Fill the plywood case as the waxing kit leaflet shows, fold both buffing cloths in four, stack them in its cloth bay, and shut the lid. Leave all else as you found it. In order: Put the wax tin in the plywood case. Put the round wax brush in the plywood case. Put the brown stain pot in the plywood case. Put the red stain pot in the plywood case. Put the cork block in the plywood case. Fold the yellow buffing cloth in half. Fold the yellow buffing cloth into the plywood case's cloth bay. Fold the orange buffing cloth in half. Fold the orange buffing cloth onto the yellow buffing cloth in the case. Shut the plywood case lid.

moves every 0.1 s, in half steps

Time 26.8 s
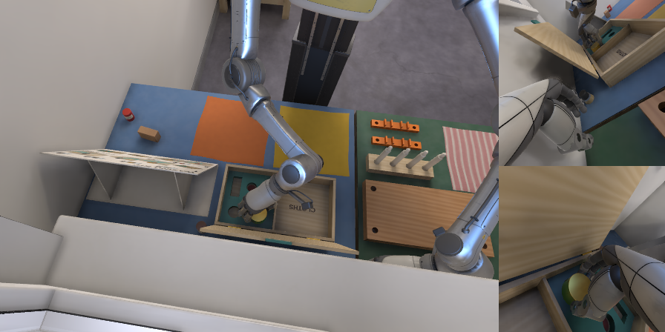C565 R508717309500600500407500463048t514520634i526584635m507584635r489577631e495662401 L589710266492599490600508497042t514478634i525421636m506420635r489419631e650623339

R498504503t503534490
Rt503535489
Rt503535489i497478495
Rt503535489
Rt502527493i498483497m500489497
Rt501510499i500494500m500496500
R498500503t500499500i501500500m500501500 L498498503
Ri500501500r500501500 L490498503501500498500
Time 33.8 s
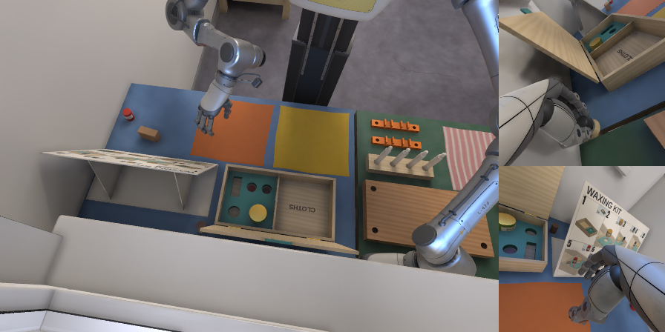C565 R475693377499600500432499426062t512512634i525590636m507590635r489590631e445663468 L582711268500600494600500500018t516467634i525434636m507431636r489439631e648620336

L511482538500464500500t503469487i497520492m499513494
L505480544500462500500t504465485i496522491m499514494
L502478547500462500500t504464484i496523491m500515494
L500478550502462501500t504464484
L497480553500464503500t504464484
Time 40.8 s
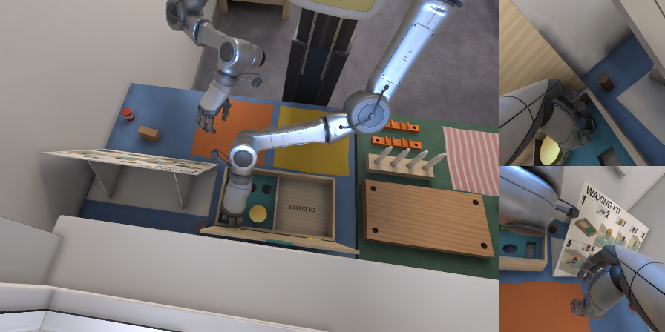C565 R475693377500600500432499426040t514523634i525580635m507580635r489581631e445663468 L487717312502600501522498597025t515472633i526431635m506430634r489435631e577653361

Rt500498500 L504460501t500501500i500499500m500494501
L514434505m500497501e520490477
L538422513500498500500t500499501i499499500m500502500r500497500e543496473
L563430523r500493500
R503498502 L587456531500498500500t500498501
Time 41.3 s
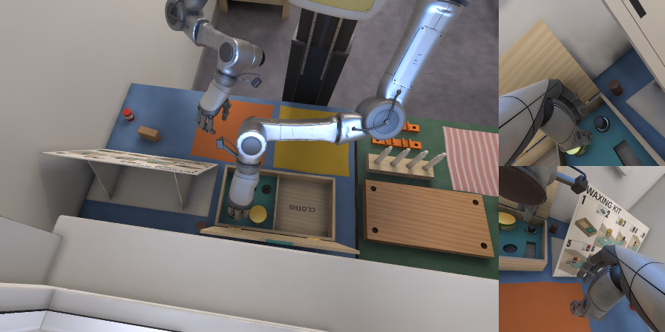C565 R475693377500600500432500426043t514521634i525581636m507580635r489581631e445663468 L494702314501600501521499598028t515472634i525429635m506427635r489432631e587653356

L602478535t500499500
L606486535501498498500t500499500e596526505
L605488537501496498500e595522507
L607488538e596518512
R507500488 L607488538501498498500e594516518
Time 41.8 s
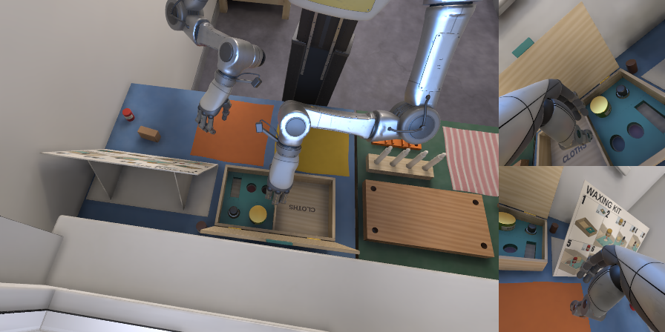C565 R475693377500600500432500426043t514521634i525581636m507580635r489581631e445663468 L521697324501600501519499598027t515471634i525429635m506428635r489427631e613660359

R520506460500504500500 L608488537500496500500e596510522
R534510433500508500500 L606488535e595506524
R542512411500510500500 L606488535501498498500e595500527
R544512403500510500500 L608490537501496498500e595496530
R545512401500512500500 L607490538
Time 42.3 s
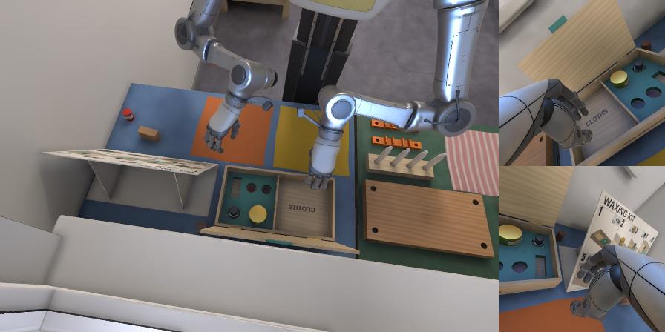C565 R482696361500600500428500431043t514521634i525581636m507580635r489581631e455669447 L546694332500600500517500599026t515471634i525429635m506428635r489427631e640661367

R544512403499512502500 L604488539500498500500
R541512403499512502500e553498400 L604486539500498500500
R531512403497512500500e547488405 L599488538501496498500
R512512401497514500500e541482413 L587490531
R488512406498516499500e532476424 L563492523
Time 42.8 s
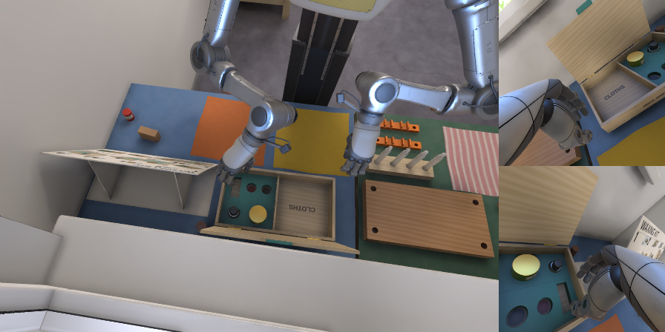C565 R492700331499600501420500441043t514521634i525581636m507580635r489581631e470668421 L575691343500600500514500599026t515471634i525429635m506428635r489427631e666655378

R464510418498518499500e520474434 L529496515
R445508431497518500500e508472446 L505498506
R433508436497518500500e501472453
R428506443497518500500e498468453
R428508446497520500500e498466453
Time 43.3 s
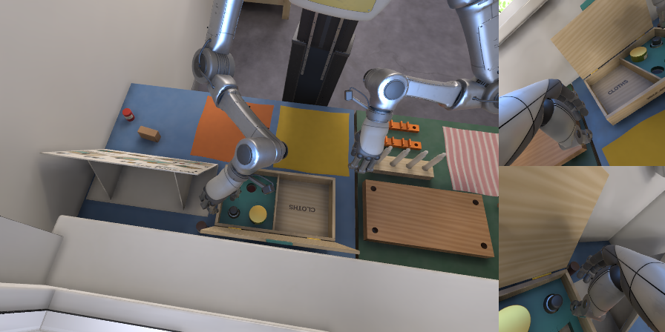C565 R479703311500600501411501455043t514521634i525581636m507580635r489581631e473660406 L579690344500600501514499599026t515471634i525429635m506428635r489427631e670654380

R433512449497516500500
R442518461497506500500
R451522473497496500500
R456526482497492500500
R468520489499492502500
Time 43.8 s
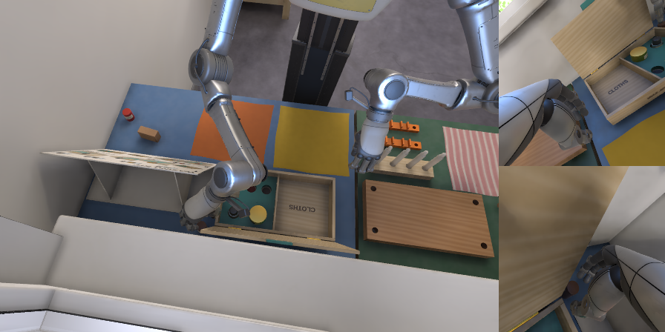C565 R467708301500600501409501459043t514521634i525581636m507580635r489581631e472654399 L579690344500600501514499599026t515471634i525429635m506428635r489427631e670653380

R482510497
hold
hold
R498498503
hold
hold
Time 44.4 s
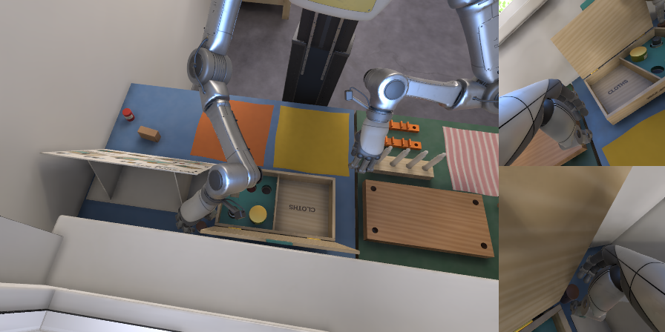C565 R463710300500600500410500456043t514521634i525581636m507580635r489581631e471654399 L579690344500600501514499599026t515471634i525429635m506428635r489427631e670653380

R497498500 L496500502
hold
L498498503
hold
hold
R498516503498490499500i500498500m500499500r500499500
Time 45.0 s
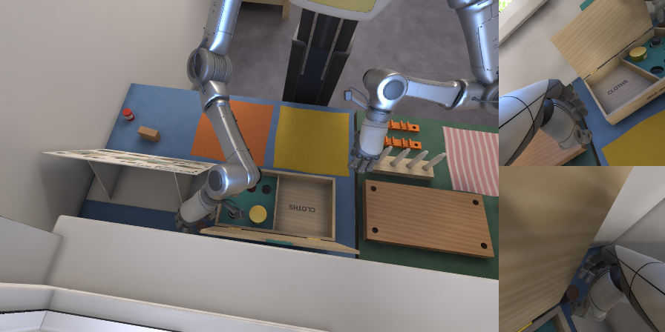C565 R463710299500600500410500457043t514521634i525581636m507580635r489581631e471654399 L579690344500600501514499599026t515471634i525429635m506428635r489427631e669654380

R499536502498482499500t500503500i500497500
R498542503500482500500t500507499i499495499m500497499
R499536502500488500500t500500501i500499500m500499500
R500520503i500501500m500501500
Rm500501500
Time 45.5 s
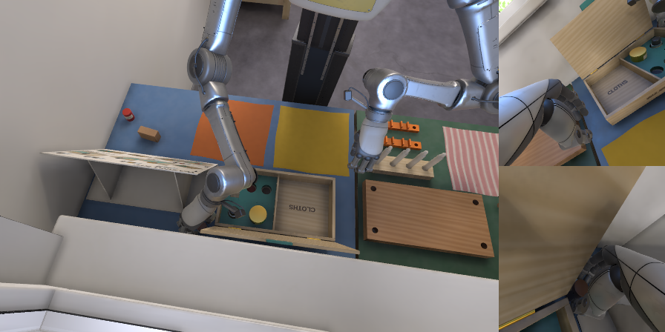C565 R463719299500600500416500446039t514523634i525578635m507579635r489580631e471655400 L579690344500600501514499599026t515471634i525429635m506428635r489427631e669654380

Rt500499500m500501500
R498498503
Rt501503500i500498500m500499500r500498500
Rt501507500i500494500m500495500r500495500
Rt502510500i500491500m500492500r500491500
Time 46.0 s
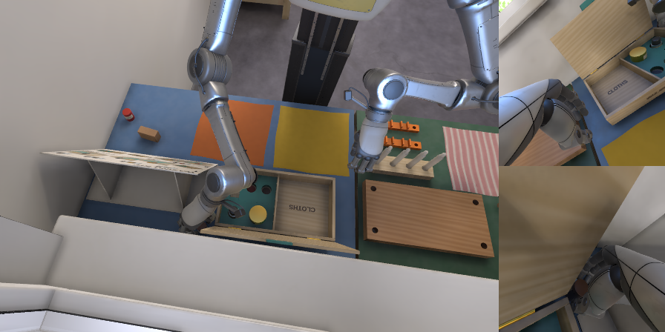C565 R463719299500600500416500446037t514524634i525577635m507578635r489578631e471655401 L579690344500600501514499599026t515471634i525429635m506428635r489427631e669654380

Rt502511500i500489500m500489500r500489500
R500498503500498500500t501504500i500495500m500490500r500495500
Rt501513496i499493498m500499499r500496500
Rt503528490i498486495m500497497
Rt503532488i498485494m500496496
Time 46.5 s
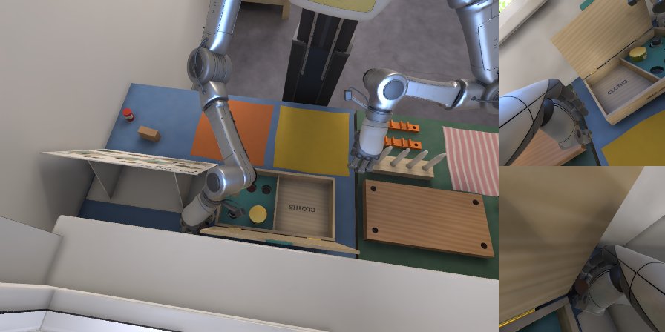C565 R463719299500600500416500445024t515532634i525572636m507573635r489568631e471655401 L579690344500600501514499599026t515471634i525429635m506428635r489427631e669654380

R500494503500502500500t502526490
R502472504500508500500t502526491i497480494m499490497r500498500
R504448505500516500500t502526491i497479494
R505436506499522502500t503529489i497478493m500489497e498488486
R510434510500522500500t503533487i498476492m500488496e501488486
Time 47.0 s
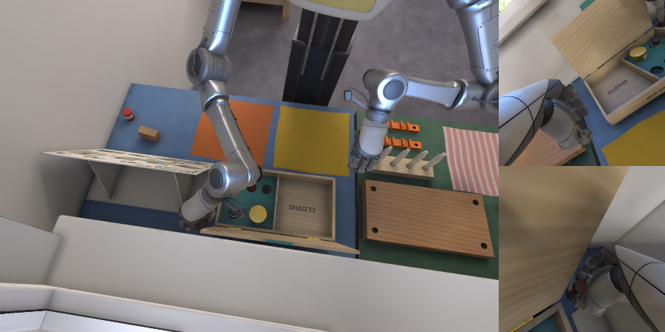C565 R464709300499600500410499456024t516532634i525572636m506572635r489566631e471655400 L579690344500600501514499599026t515471634i525429635m506428635r489427631e669654380

R524440521500516500500t504536484i497475490e504498495
R542452534500508500500t504536484
R557468548502500501500t504536484
R568482556503494500500t504536485
R574490558501490498500t503536485
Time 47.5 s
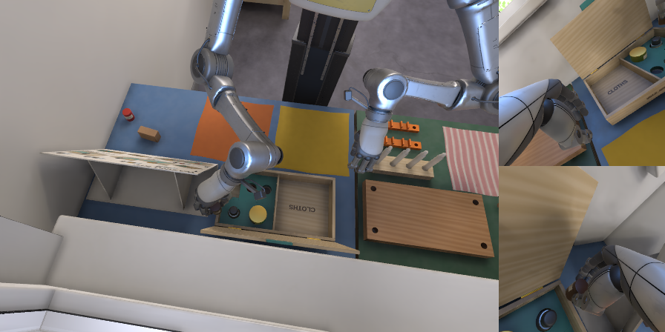C565 R478699311500600499409500459023t516532634i524572636m506572635r489566631e472659405 L579690344500600501514499599026t515471634i525429635m506428635r489427631e669654380

R579494558500484500500t503536484
R589498555502476501500t503536484e511524531
R596502552503470500500t503536484e511520528
R599504552503468500500t503536485i498475491e515520526
R600506551501468498500t503536485e519520525
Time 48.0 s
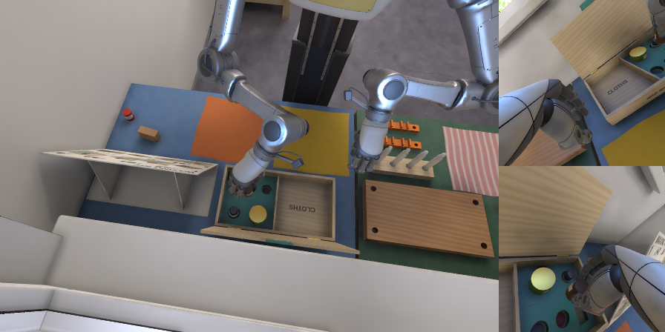C565 R499699324499600500420499440023t516532634i525572636m506572635r489566631e475666414 L579690344500600501514499599026t515471634i525429635m506428635r489427631e669654380

R591518546501470498500t503536485e517518523
R574532538501474498500t503536484m500488495e513516522
R545544524501484498500t503536484e510512517
R519548512t503536485
R504530505t502536485
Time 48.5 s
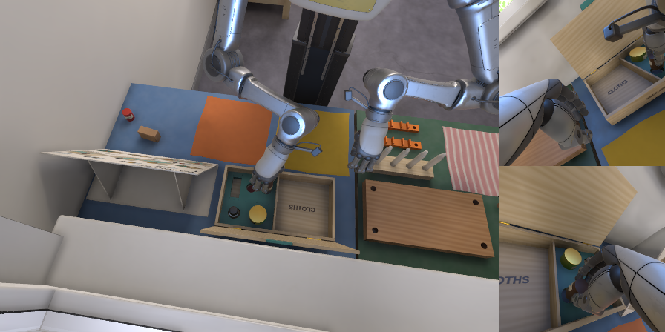C565 R515710332499600500432500427023t516532634i526572636m506572635r489566631e479670420 L579690344500600501514499599026t515471634i525429635m506428635r489427631e669654380

Rt502536485
Rt502536485
Rt502536485
Rt502536485
Rt502536485
R499502502t502536485
R497506500t502536485
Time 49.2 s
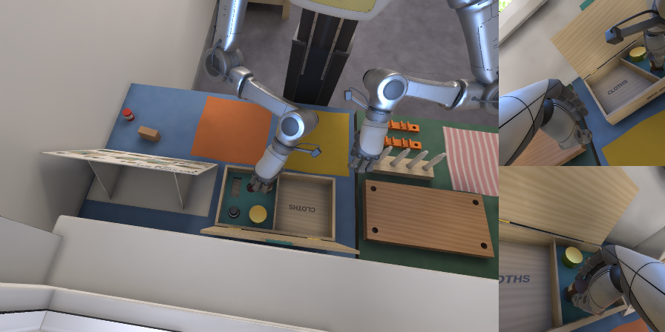C565 R515710332500600500432500427023t516532634i526572636m506572635r489566631e479670420 L579690344500600501514499599026t515471634i525429635m506428635r489427631e669654380

R497508500t502536485
R497508500t502536485
R499508502t502536485
R499508502t502535485
R499508502t502535485
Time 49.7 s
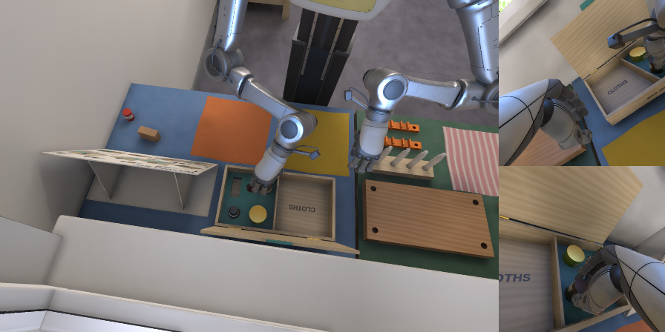C565 R515713331500600500432500427023t516532634i526572636m506572635r489566631e479671420 L579690344500600501514499599026t515471634i525429635m506428635r489427631e669654380

R499508502t502535485
R499510504t502535485
R499510504t502535485
R499508502t502535485
R499508502t502535485
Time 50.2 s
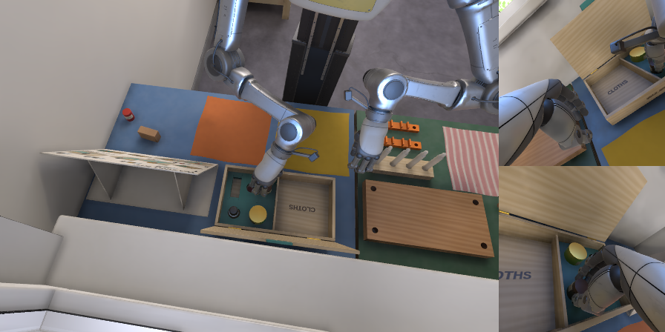C565 R515716331500600500432500427023t516532634i526572636m506572635r489566631e480671421 L579690344500600501514499599026t515471634i525429635m506428635r489427631e669654380

R499508502t502535485
R499508504t502535485
R499506504t502535485
Rt502535485
R499504502t502535485
R499504502500500500500t502535485
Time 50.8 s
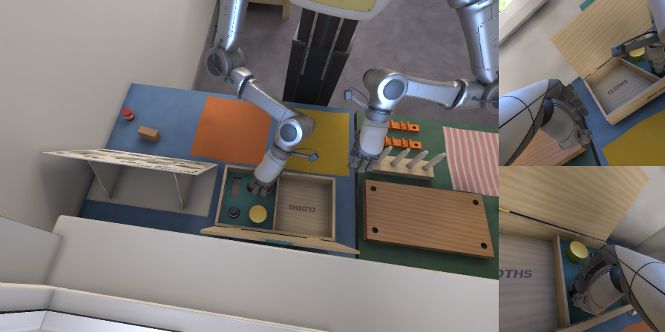C565 R515717331500600500432500427023t516532634i526571636m506572635r489566631e480671421 L579690344500600501514499599026t515471634i525429635m506428635r489427631e669654380

Rt502536485
Rt500519494i498487496m500494498
R498502503t500500499i500499500m500499500
Rt500499500i500501500m500501500r500501500
hold
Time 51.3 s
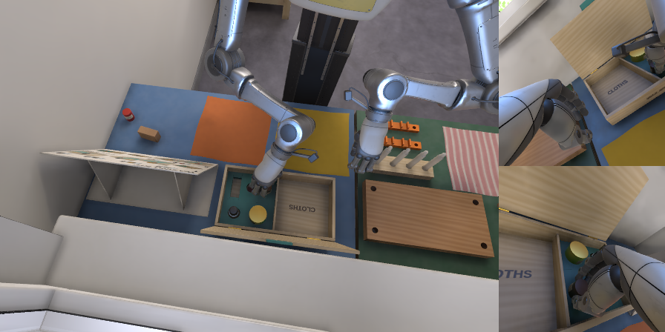C565 R515717331499600500432499427027t515529634i526573636m506573635r489566631e480671422 L579690344500600501514499599026t515471634i525429635m506428635r489427631e669654380

Rt500501500i500501500m500501500r500502500
Rt500501500i500501500m500501500r500502500
R499498502t499496500i500505500m500505500r500506500
Rt499492500i499507500m500508500r500510500
R499484502t499493500i499505499m500506500r500509500
R498458503t500497500i499501499m500502500e490492490
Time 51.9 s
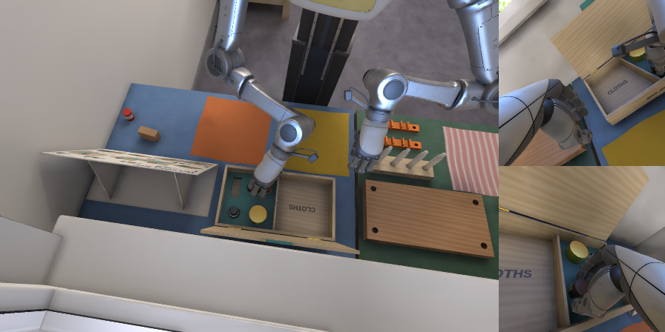C565 R515717331500600500432500427038t514524634i526579636m506579635r489575632e480671421 L579690344500600501514499599026t515471634i525429635m506428635r489427631e669654380

R484442515502498501500i500498500m500498500e476492495
R460438533502498504500t500501500m500497500e460494513
R438454548504496505500e447496533
R425476559504496505500e437496550
R418494566504496505500e431494561
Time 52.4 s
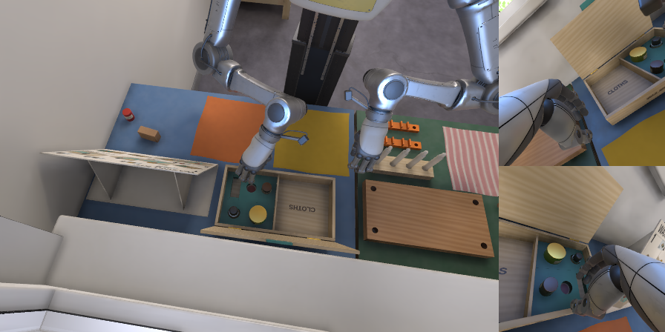C565 R503704340497600501434499425038t514523634i525578636m506578635r489578632e468670428 L579690344500600501514499599026t515471634i525429635m506428635r489427631e669654380

R416500567505496506500e433490565
R418500566506494505500e435486566
R419500564506494505500e436482567
R419500564505496506500e435476569
R420498565504496505500e438470571
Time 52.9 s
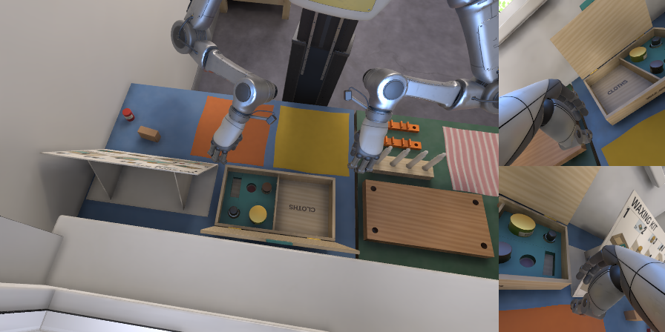C565 R481704357491599505438499422038t514523634i525577636m506577635r489578632e450666446 L579690344500600501514499599026t515471634i525429635m506428635r489427631e669654380

R419498564504496505500e440466572
R419500564505496506500e443460572
R417500563505494506500e444454571
R415498559504494505500e447448570
R415500556504496505500e449444567
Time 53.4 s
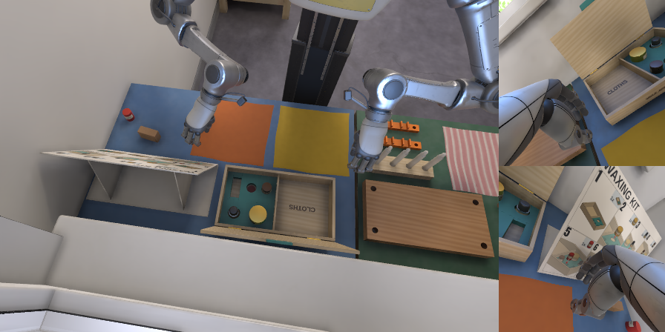C565 R458704374486599508442499419038t514523634i525577636m506577635r489578632e434654466 L579690344500600501514499599026t515471634i525429635m506428635r489427631e669654380

R412498554504496508500e453438562
R410498550504494508500
R408498546505494506500
R409500544505496506500
R409500541505496506500e467432540
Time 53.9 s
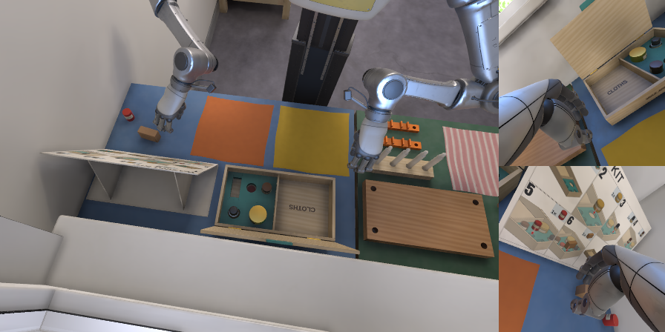C565 R433704386480597512446499416038t514523634i525577636m506577635r489578632e423637482 L578690344500600501514499599026t515471634i525429635m506428635r489427631e669654380

R407498543504494505500e469428537
R406496542502494507500e476432535
R407498543504494508500e483438530
R409498541504494508500e485442524
R410500540505496506500 L502500501499500502500
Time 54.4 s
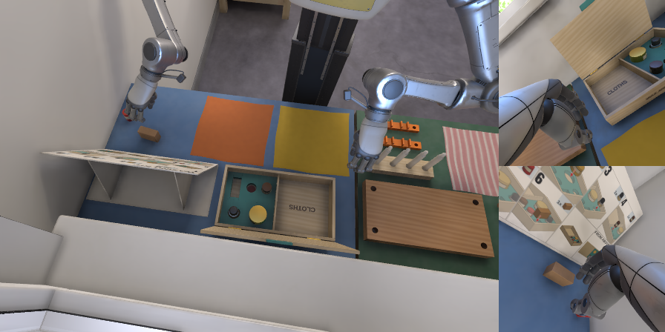C565 R407704397473595514451499413038t514523634i525577636m506577635r489578632e416619491 L578690344500600501514499599026t515471634i525429635m506428635r489427631e669654380

R411504541505496506500
R426510534502496507500
R451520525
R474520515
hold
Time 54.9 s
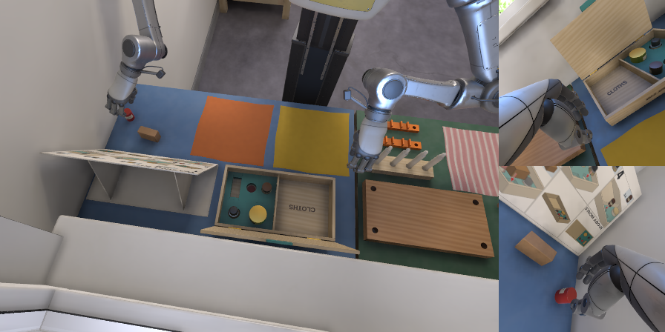C565 R389708404470594516453500412038t514523634i525577636m506577635r489578632e416614494 L578690344500600500514500599026t515471634i525429635m506428635r489427631e669654380

hold
hold
R503498502
R499510504t500497500i500503500m500503500r500503500
R492532507
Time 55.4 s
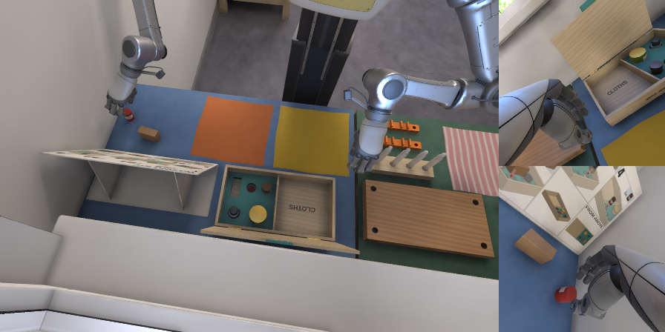C565 R389709405469594516453499412038t514523634i525578636m506578635r489579632e416615494 L578690344500600500514500599026t515471634i525429635m506428635r489427631e669654380

R487546508
R486546509
R491532508e505520494
R498514506e501506496
R502500501e500502497
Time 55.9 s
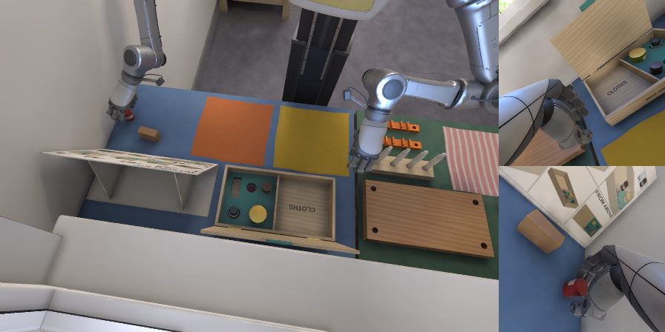C565 R385719406469594516453500412043t514521634i525580636m506580635r489581632e419622493 L578690344500600500514500599026t515471634i525429635m506428635r489427631e669654380

Re501502498
hold
Rt501504500i500495500m500497500r500496500
Rt501507500i500492500m500493500r500493500
Rt502510500i500489499m500490500r500490500
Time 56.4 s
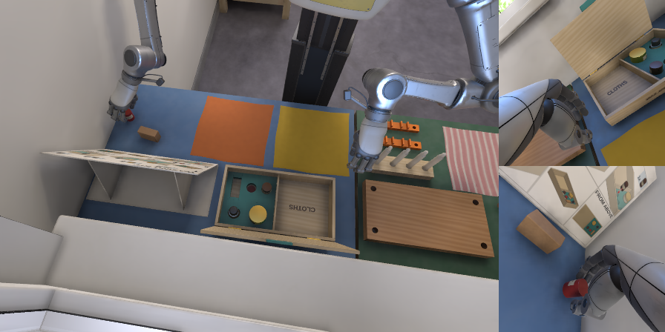C565 R386719406470594516453499412037t514524634i525576636m506578635r489578632e419622493 L578690344500600500514500599026t515471634i525429635m506428635r489427631e669654380

Rt502511500m500489500r500489500
Rt501509500i499494500m500495500r500494500
Rt500499500i499499500m501500500r500495500
Rt501513496i498491498m500497498
Rt503528489i498483494m500492496
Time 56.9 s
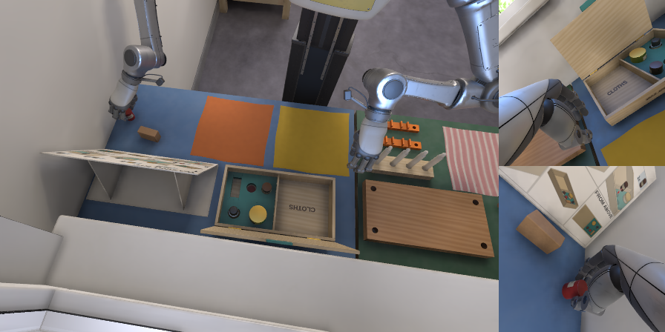C565 R386719406469594516453499412027t515528635i525572636m507571636r489567632e419622493 L578690344500600500514500599026t515471634i525429635m506428635r489427631e669654380

Rt505539483i498478491m499489495
Rt504536485
R507482498t504536485i497475491m499487496r500498500
R515456494t503534486
R526432489t503534486
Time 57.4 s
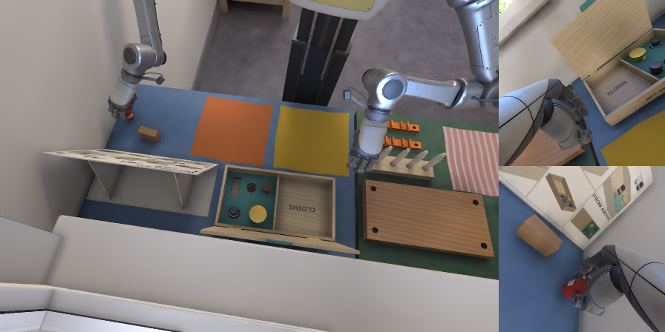C565 R387715405470594516453499412022t516532633i527572636m505569635r489565632e418619494 L578690344500600500514500599026t515471634i525429635m506428635r489427631e669654380

R536414485t503535485
R554420475501498498500t503535485
R574442466501494498500t503535485m501489495
R590468460500492500500t503535485e495514476
R597486458500492500500t503535485e502538471
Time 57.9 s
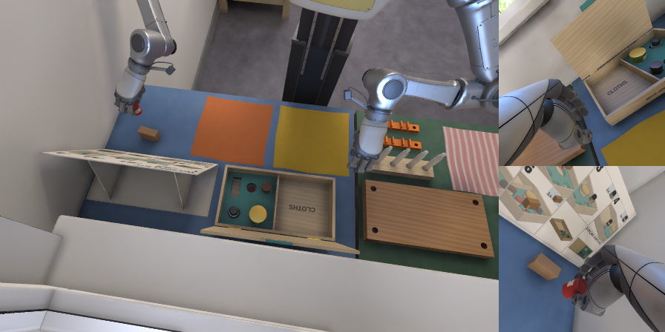C565 R403699398469594514456499410022t516532633i527572636m506569635r489564632e414612492 L578690344500600500514500599026t515471634i525429635m506428635r489427631e669654380

R597496458500492500500t503535485e507554468
R600498458500490500500t503535485i495475490e511560463
R600498458500490500500t503535485
R598498457500492500500t503535485
R597498455500492500500t503535485
